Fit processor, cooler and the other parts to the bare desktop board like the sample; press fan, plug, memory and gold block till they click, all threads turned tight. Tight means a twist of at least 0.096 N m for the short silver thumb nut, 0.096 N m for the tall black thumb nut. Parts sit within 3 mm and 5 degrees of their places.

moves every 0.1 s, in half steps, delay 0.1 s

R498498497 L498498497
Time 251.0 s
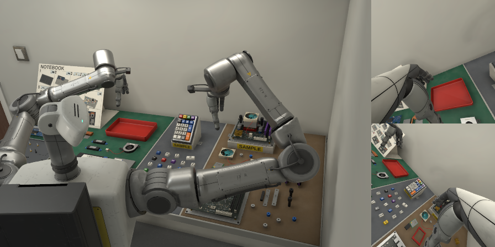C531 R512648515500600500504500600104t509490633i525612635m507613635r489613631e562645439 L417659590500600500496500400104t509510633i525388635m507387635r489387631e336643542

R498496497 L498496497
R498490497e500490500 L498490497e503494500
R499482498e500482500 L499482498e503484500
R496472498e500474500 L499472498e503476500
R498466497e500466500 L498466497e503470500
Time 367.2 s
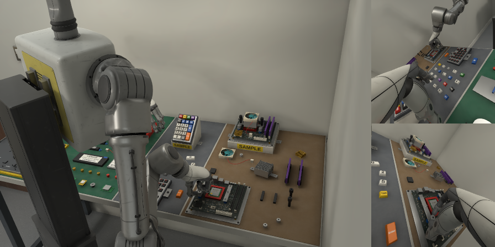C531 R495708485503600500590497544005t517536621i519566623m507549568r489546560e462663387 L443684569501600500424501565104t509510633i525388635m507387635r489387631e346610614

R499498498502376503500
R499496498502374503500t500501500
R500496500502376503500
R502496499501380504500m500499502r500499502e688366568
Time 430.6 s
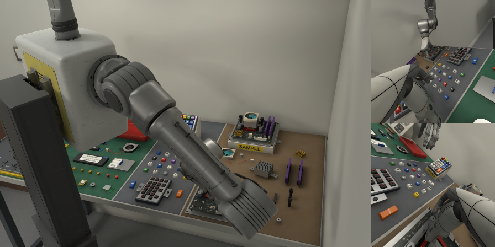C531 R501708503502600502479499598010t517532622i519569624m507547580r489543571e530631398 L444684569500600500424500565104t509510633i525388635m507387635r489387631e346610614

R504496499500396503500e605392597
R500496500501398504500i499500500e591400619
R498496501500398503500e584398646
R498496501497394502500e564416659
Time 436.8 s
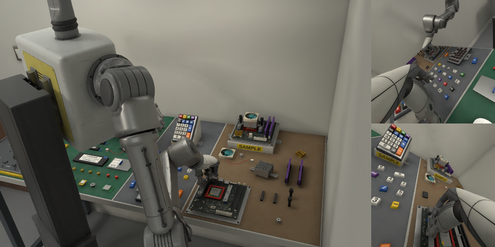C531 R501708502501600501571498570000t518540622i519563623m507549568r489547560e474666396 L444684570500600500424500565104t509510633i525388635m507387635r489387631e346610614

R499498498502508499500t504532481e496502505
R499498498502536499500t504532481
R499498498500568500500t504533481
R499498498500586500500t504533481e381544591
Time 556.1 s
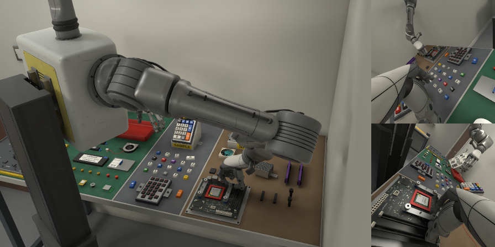C531 R524709494500600502413499550010t517532622i518570623m507547580r489544571e548605412 L444684570500600500424500565104t509510633i525388635m507387635r489387631e346610614

R494494502497380502500e518516616
R495496504497380500500
R495498504497378500500
R496498501497378500500e501506610
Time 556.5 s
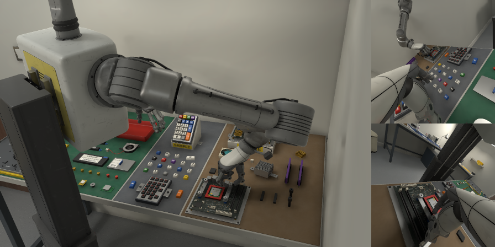C531 R523708495498600501405499470010t517532622i518570623m507547580r489544571e551608432 L444684570500600500424500565104t509510633i525388635m507387635r489387631e346610614

R494498499497378500500
R496498498499380498500
R496498498499380498500e491496583
R497498500498378497500e493482579
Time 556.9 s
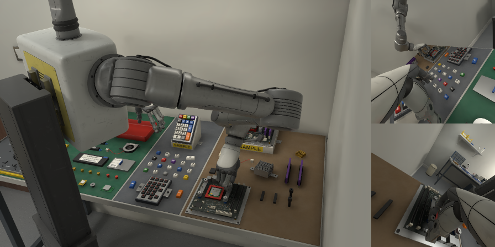C531 R523708494499600499469499405010t517532622i518570623m507547580r489544571e551609454 L444684570500600500424500565104t509510633i525388635m507387635r489387631e346610614

R496498498498378497500
R498498497499378498500
R498498497500396500500
R498498497500434500500
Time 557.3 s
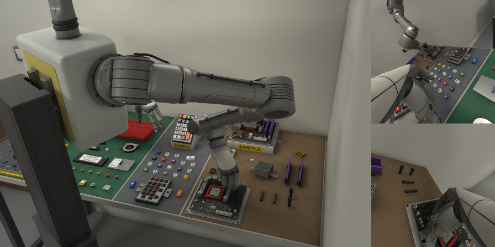C531 R523708494501600498541498409010t517532622i518570623m507547580r489544571e550606463 L443684570500600500424501565104t509510633i525388635m507387635r489387631e346610614

R498500497502468499500
hold
hold
R499498498
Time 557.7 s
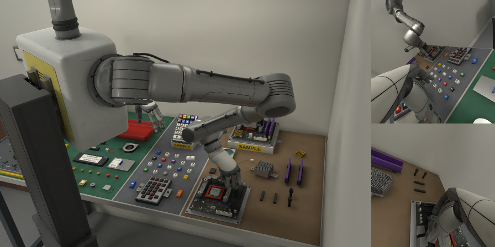C531 R522708494501600499560498420010t517532622i518570623m507547580r489544571e550605465 L444684570500600500424500565104t509510633i525388635m507387635r489387631e346609614

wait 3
Rt500502500i500497500
Rt500504500i500496500
Ri500496500
Rt501504500i501495500
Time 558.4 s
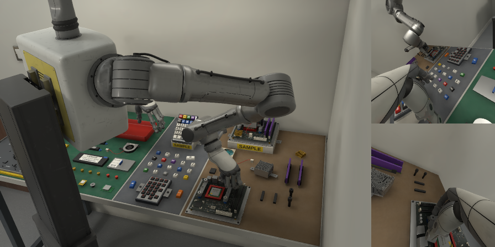C531 R522708494501600499559498420007t517534622i518567623m507547580r489544571e550605465 L444684570501600500424500565104t509510633i525388635m507387635r489387631e346609614

Rt501504500i501495500
Rt501504500i500501500
Rt500503499i500495498
Rt501516493i503482490m500500498r500500498
Rt503527486i506472482m500500496r500500497
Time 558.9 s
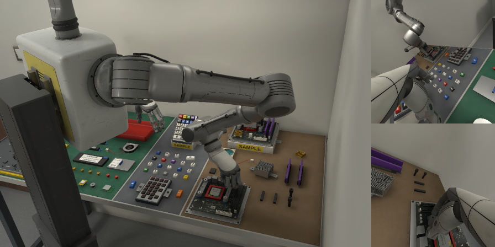C531 R522708494501600499559498420001t518538622i519565624m507547580r489544571e550605465 L444684570501600500424500565104t509510633i525388635m507387635r489387631e346609614

Rt504531483i507469478r500500497
R499498498500520500500t504531484m500500497r500500497
R500498500500560500500t504531484m500500497r500500497
R500498500500596500500t504531484m500500497r500500497
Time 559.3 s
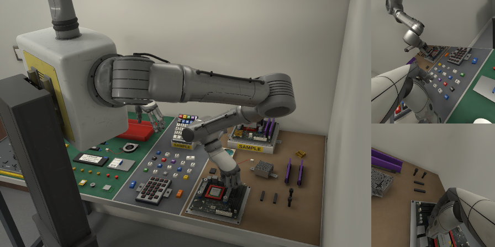C531 R522708494501600499556498417000t518540621i519563623m507547575r489544567e550606464 L444684570501600500424500565104t509510633i525388635m507387635r489387631e346609614

R500498500500610500500t504530484m500500497r500501497
R502498499500612500500t504530483m500500497r500501497
R502498499500612500500t504530483m500500497r500501497e507504455
R502498499500612500500t504530483m500500497
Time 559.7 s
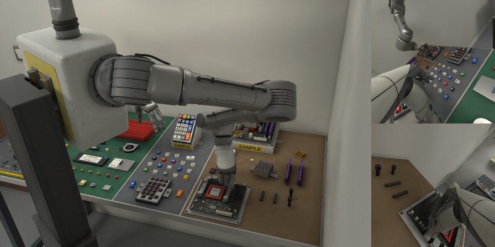C531 R522708495500600498488498401000t518540621i519563623m507547571r489545563e551608458 L444684570501600500424501565104t509510633i525388635m507387635r489387631e346609614

R500498497500614500500t504530483m500501498r500501498
R500498497500612500500t504530483m500501498e505500422
R500498497500612500500t504530483r500501499
R502498496500612500500t504530483e500492411
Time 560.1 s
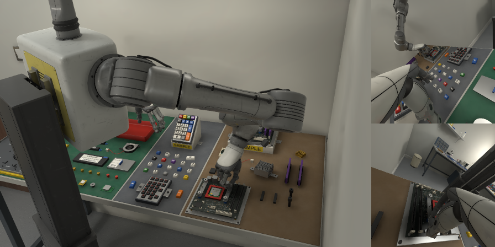C531 R523708495499600499421498439000t518540621i519563623m507548568r489546561e552608445 L444684570501600500424501565104t509510633i525388635m507387635r489387631e346610614

R502498496501614502500t504530483
R501498494501608502500t504530483
R499498496502600499500t504530483e489486414
R499498496502592499500t504530483
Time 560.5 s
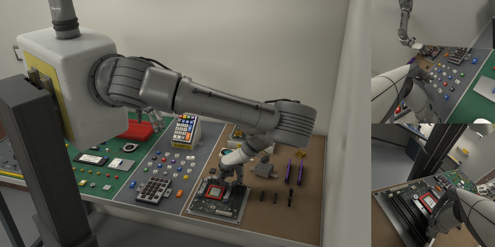C531 R523708495498600500401498513000t518540621i519563623m507548568r489546560e551607426 L444684570501600500424501565104t509510633i525388635m507387635r489387631e346609614

R499500496502590499500t504530483
R501500494501590502500t504530483
R499500496501588502500t503530483e459530413
R496500495503586500500t503530483
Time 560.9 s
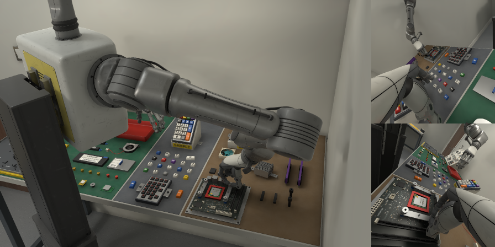C531 R524708495499600500428499570000t518541621i519563623m507548568r489546560e548604411 L444684570501600500424501565104t509510633i525388635m507387635r489387631e346609614

R495498496503586500500t503530483
R493498498503588500500t503530483
R493498498503590500500t503531483e360636419
R494498499503592498500t503531483
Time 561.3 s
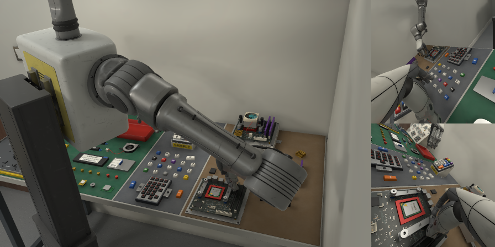C531 R524708494499600501480499598000t518540621i519563623m507548568r489546560e532621391 L444684569500600500424500565104t509510633i525388635m507387635r489387631e346610614

R496498498503592498500t503531483
R493500498500592497500t504531482
R492500499500592497500t504531482i507471480
R492502499500578497500t504531481i506471480e377596542
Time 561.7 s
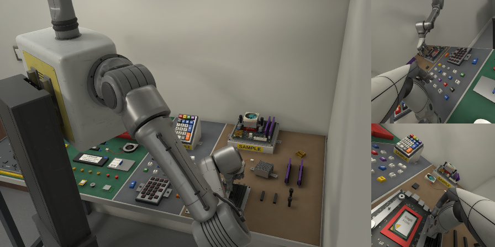C531 R524708494500600502542498591000t518540622i519562622m507548568r489546560e502647383 L444684569500600500424500565104t509510633i525388635m507387635r489387631e346609614

R494502499500546500500t504531481
R494502499t504531482
Rt504531482
Rt504531481
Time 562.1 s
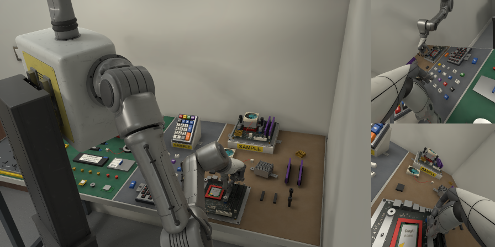C531 R524708494501600502571498570000t518540622i520562623m507548568r489546560e486659389 L444684570501600500424501565104t509510633i525388635m507387635r489387631e346610614

R494502499499514498500t504531481
R494502499499546498500t504531481
R493502500500574500500t504531481
R493502500500588500500t504532481
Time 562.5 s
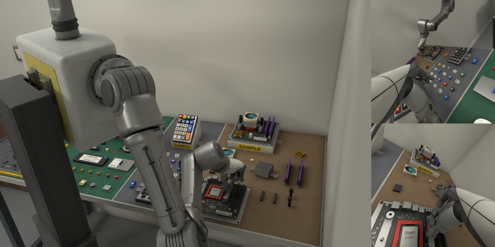C531 R524708494502600501579498561000t518540622i520562622m507548568r489546560e481663392 L444684569500600500424500565104t509510633i525388635m507387635r489387631e346610614

R494502502500578500500t504532481e415550597
R494504502500546500500t504532481i506472481
Rt504532481
R496504505t504532480
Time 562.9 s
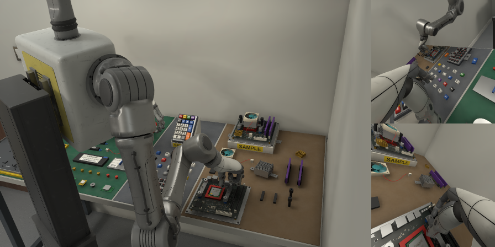C531 R523707493502600500599498516000t518540622i519562622m507548568r489546560e465672408 L444684570501600500424500565104t509510633i525388635m507387635r489387631e346610614

Rt504532480
R496504505500514500500t504532480
R495504506500546500500t504532480e465520565
R496504508500574500500t504532480i506473482e474524593
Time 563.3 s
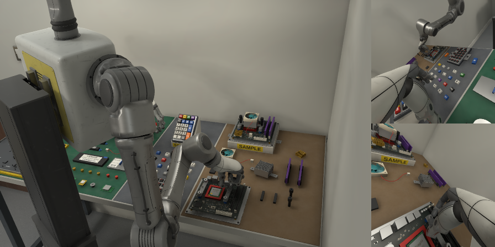C531 R523708493502600500600498509000t518540622i519561622m507548568r489546560e461674413 L444684569500600500424500565104t509510633i525388635m507387635r489387631e346610614

R497504510500588500500t504531482i507472480e478522610
R497504510499578498500t504532481e478516602
R498504511499546498500t504532481i506473480
Rt504532481
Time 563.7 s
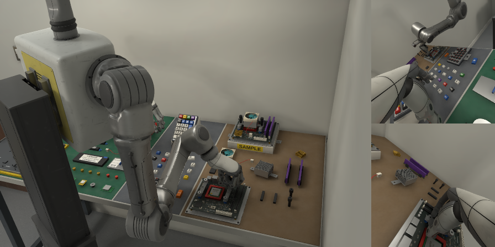C531 R522708492502600500592498460000t518539622i519560622m507548568r489546560e458677428 L443684569501600500424500565104t509510633i525388635m507387635r489387631e346610614

Rt504531482
R503502510t504531482
Rt502520491i504482490
Rt500504499i500497499
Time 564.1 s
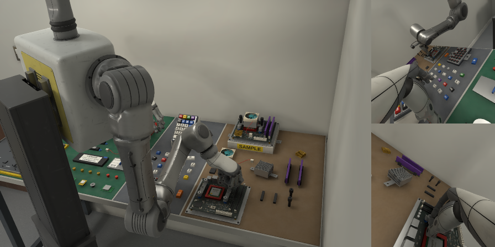C531 R522708492502600499589498454000t518540622i519560622m507548567r489546560e457677431 L443684569501600500424500565104t509510633i525388635m507387635r489387631e346610614

Rt500499500i500501500
hold
Rt500499500i500501500
Rt500499500
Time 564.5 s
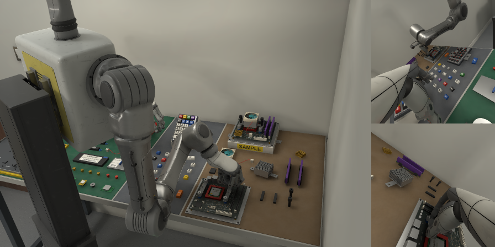C531 R523708494502600499589497454002t518538622i519563622m507548567r489546560e457677431 L444684570501600500424501565104t509510633i525388635m507387635r489387631e346610614

Rt500497499i500502499
Rt499493499i499506500m500499505r500498504
Ri499507501m500498508r500499506
Rt499497500m500498508r500499506
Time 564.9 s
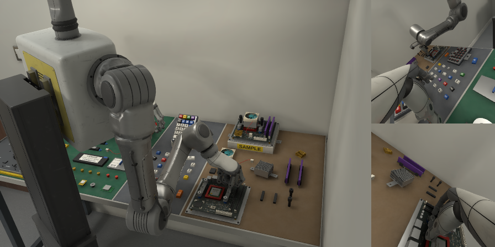C531 R522708494502600499589498454009t517533622i518568623m507547571r489545563e457677431 L444684570501600500424501565104t509510633i525388635m507387635r489387631e346610614

R500490497i500501501m499500507r500499506
R503468498r500499505
R513456501m500501503
R531464505
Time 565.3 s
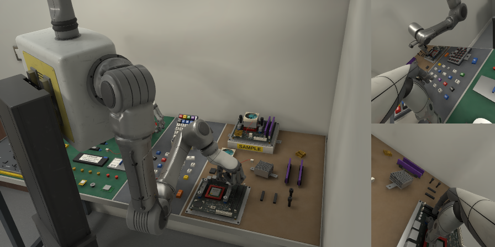C531 R523704494502600499589498454012t516531622i518571624m506547579r489544570e457677432 L444684570501600500424501565104t509510633i525388635m507387635r489387631e346610614

R537482507
R525494504
hold
hold
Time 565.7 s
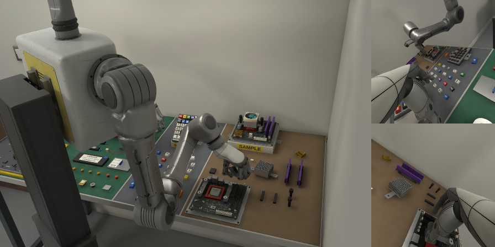C531 R529701496502600499589498454012t516531622i518570624m507547580r489544571e462677436 L444684570500600500424501565104t509510633i525388635m507387635r489387631e346610614

hold
Rt500500501i500501501
Rt499495506i499508507
Rt496482512i498522512
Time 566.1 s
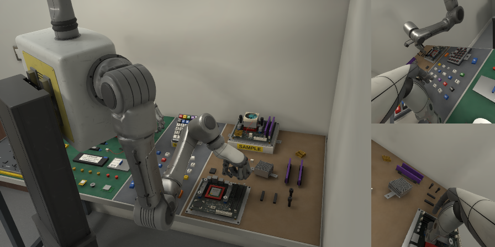C531 R528701496502600499589497454012t516531623i518572625m507547580r489544571e462677436 L443684570501600500424501565104t509510633i525388635m507387635r489387631e346610614

Rt494468511i498533509
Rt494468505i500527503
Rt497479499i501517498
Rt499489497
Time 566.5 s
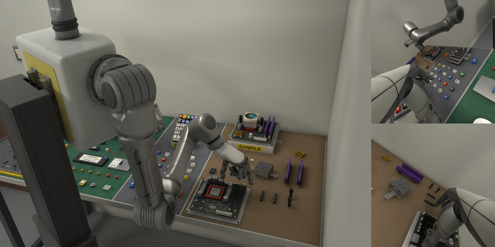C531 R528701496502600499589497454064t510497635i516608636m507547580r489544571e462677436 L444684570501600500424501565104t509510633i525388635m507387635r489387631e346610614

Rt499495499i500503499
hold
R507496500t501505501i500497501
R522492506t502509501i500493501e526498508
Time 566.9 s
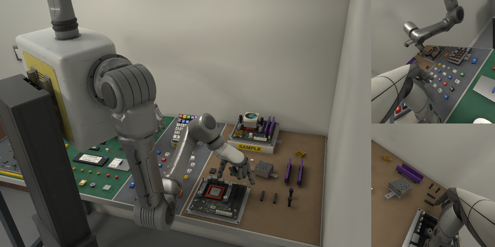C531 R528701496502600499589497454073t509490633i517611635m507547580r489544571e462677436 L444684570501600500424501565104t509510633i525388635m507387635r489387631e346610614

R537488510500498500500t502511501i500491501
R545486514500496500500t502511500i500491499
R548486515499496498500t502510500i500491499
R548488515500496497500t502510500i500491500
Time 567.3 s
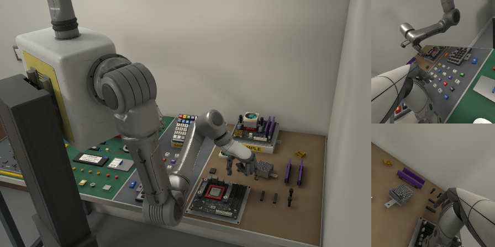C531 R536699498502600499589497455052t511504634i517598636m507547580r489544571e468677438 L444684570501600500424501565104t509510633i525388635m507387635r489387631e346610614

R548488515t502510500i500490500
R549490514500498497500t502511500i500489500
R548492515499496498500t502510500i500489500
R548496515t501509500i499490500e543490515
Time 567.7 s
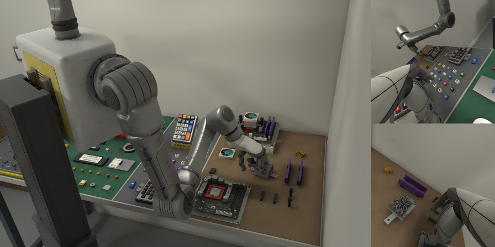C531 R546697502504600498590496457033t513517634i517585635m507547580r489544571e476676443 L443684570501600500424501565104t509510633i525388635m507387635r489387631e346610614

R549496516502496499500t501507500i499490500
R551498515500496497500t501507500i500489500
R549500514t501508500i500494500
R548502515500498497500t501504500i501495500
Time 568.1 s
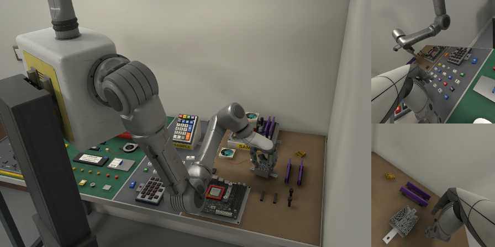C531 R556696506504600498591495460017t515527634i516572636m507547580r489544571e484674446 L444684570501600500424501565104t509510633i525388635m507387635r489387631e346610614

R547502513502496499500t500508498i501489497m500500499
R542502514t500499500i500499500m499500500
R537504510500498497500t500501501i499501501m500500501
R534506510500498497500t500507499i501494499m499500500
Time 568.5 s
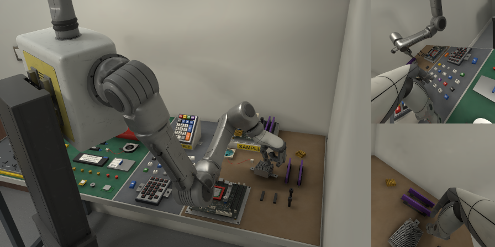C531 R566697509505600498592495461009t515532634i517566635m507547580r489544571e490671449 L444684570501600500424501565104t509510633i525388635m507387635r489387631e346610614

R533508508t500499500i500501500m500500501e527488507
R533508511500496500500t500499500
R531508509i499505501
R534508510500498497500
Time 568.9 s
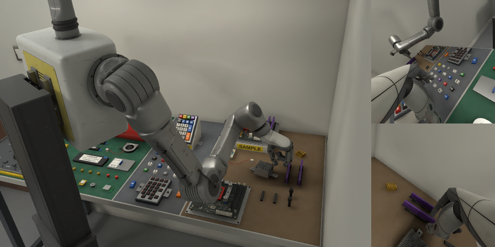C531 R573699512505600497593494464009t516532634i517568635m507547581r489544571e497668452 L444684570501600500424500565104t509510633i525388635m507387635r489387631e346609614

R533510508500498497500m500500499
R531510509t500501500
R525508507
R514508502
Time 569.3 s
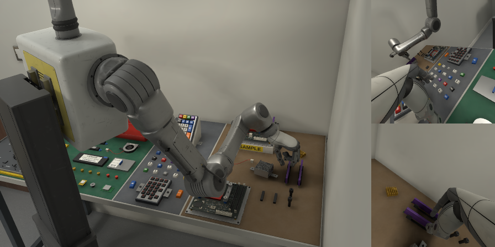C531 R579701514506600497593493464009t516533634i517568635m507547580r489544571e499667454 L444684570501600500424501565104t509510633i525388635m507387635r489387631e346610614

R504508499
R499506498
hold
R499500498
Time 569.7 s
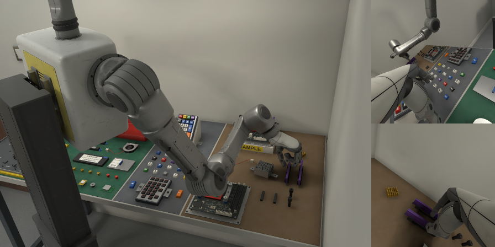C531 R581703514506600497593493464009t516533634i517568635m507547580r489544571e500666454 L444684570501600500424501565104t509510633i525388635m507387635r489387631e346609614

hold
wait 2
R499506498500498500500
R498512497
R498516497500498500500
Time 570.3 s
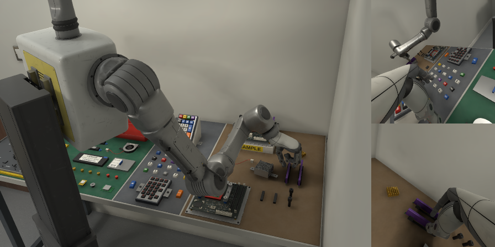C531 R581704514506600497593493465009t516533634i517568635m507547580r489544571e500666454 L444684570501600500424501565104t509510633i525388635m507387635r489387631e346609614

R499516498
R500514497
R500510497t500501500i500498500
Rt500504500i500495500
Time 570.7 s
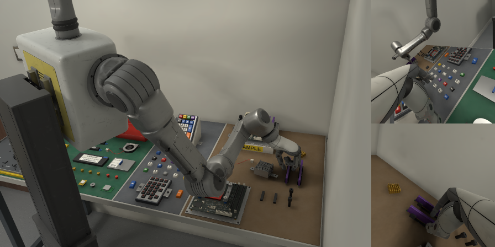C531 R581707514506600497594493466009t516533634i517568635m507547580r489544571e500667454 L444684570501600500424501565104t509510633i525388635m507387635r489387631e346609614

hold
Rt501504500i501495500
Rt501503500i501495500
Rt501503500i501495500
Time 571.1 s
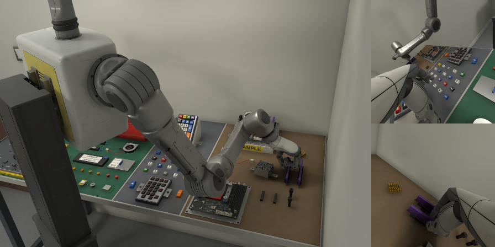C531 R581708514507600497594493466001t516537634i517562636m507547580r489544571e499667454 L444684570501600500424501565104t509510633i525388635m507387635r489387631e346609614

Rt500503500i500495500
Rt500499500
Rt501509497i502489496m500500499r500500499
Rt502520492i504480490m500500496r500500497
